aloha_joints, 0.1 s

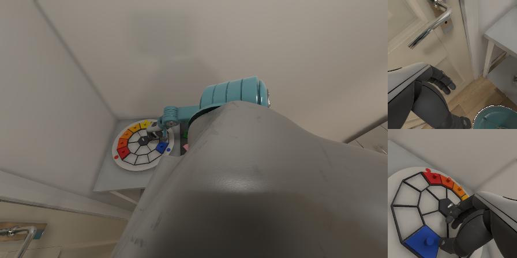R joints -21 49 1 116 29 -51 28, 359 -391 90, 0 0 -100, 100 -5 0, 28, tips 15 25 124, 23 69 125, 6 68 125. L joints 13 18 -31 131 20 -113 63, 312 109 172, -37 -30 -88, -87 -22 44, 60, tips 15 -9 124, 21 -84 125, 4 -84 125. Torso joints 421. Base. Head -73 52. Camera 57 -72 672, 18 -59 -78, -96 -29 0
[0.224, 0.310, -0.536, 2.282, 0.353, -1.981, 1.098, 0.62, 0.015, -0.009, 0.124, 0.021, -0.084, 0.125, 0.004, -0.084, 0.125, -0.359, 0.857, 0.022, 2.020, 0.498, -0.893, 0.484, 0.30, 0.015, 0.025, 0.124, 0.023, 0.069, 0.125, 0.006, 0.068, 0.125, 0.421, 0.000, 0.000, 0.000, -1.275, 0.902]

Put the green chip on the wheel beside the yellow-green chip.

[0.224, 0.310, -0.537, 2.282, 0.352, -1.980, 1.098, 0.63, 0.015, -0.009, 0.124, 0.021, -0.084, 0.125, 0.004, -0.084, 0.125, -0.472, 0.657, 0.123, 2.161, 0.218, -1.082, 0.728, 0.30, 0.015, 0.025, 0.124, 0.023, 0.069, 0.125, 0.006, 0.068, 0.125, 0.422, 0.000, 0.000, 0.000, -1.274, 0.902]
